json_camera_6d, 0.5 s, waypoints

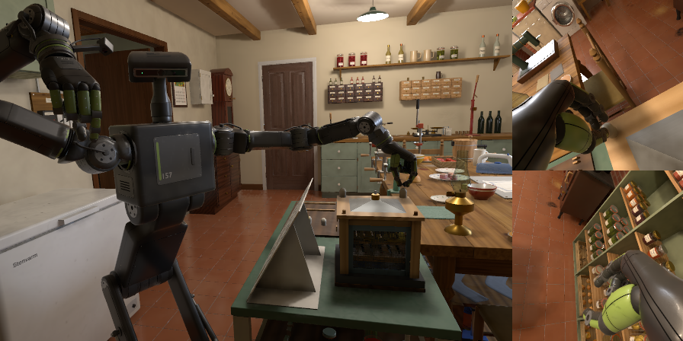R -297 -64 606, 4 98 17, 71 9 -70, 22, tips 15 21 124, 15 72 125, 6 43 74, -10 40 66, -21 39 60. L 477 39 1115, 2 100 9, -98 0 22, 4, tips 15 -37 124, 24 -57 125, 6 -54 126, -10 -40 66, -21 -39 60. Base. Camera 514, -4 -98 -17
{"right": {"position": [-0.297, -0.064, 0.606], "rotation": [0.700, -0.152, 0.698, 0.713, 0.090, -0.695], "gripper": 0.022, "thumb": [0.015, 0.021, 0.124], "index": [0.015, 0.072, 0.125], "middle": [0.006, 0.043, 0.074], "ring": [-0.010, 0.040, 0.066], "little": [-0.021, 0.039, 0.060]}, "left": {"position": [0.477, 0.039, 1.115], "rotation": [-0.215, 0.089, -0.972, -0.976, 0.001, 0.216], "gripper": 0.004, "thumb": [0.015, -0.037, 0.124], "index": [0.024, -0.057, 0.125], "middle": [0.006, -0.054, 0.126], "ring": [-0.010, -0.040, 0.066], "little": [-0.021, -0.039, 0.060]}, "base": [0.000, 0.000, 0.000]}

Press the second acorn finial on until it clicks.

{"right": {"position": [-0.299, -0.064, 0.606], "rotation": [0.700, -0.152, 0.698, 0.713, 0.091, -0.695], "gripper": 0.022, "thumb": [0.015, 0.021, 0.124], "index": [0.015, 0.072, 0.125], "middle": [0.006, 0.043, 0.075], "ring": [-0.010, 0.040, 0.066], "little": [-0.021, 0.039, 0.060]}, "left": {"position": [0.476, 0.060, 1.119], "rotation": [-0.215, 0.089, -0.972, -0.976, 0.001, 0.216], "gripper": 0.000, "thumb": [0.016, -0.053, 0.120], "index": [0.022, -0.048, 0.123], "middle": [0.006, -0.045, 0.122], "ring": [-0.010, -0.041, 0.065], "little": [-0.021, -0.039, 0.059]}, "base": [0.000, 0.000, 0.000]}
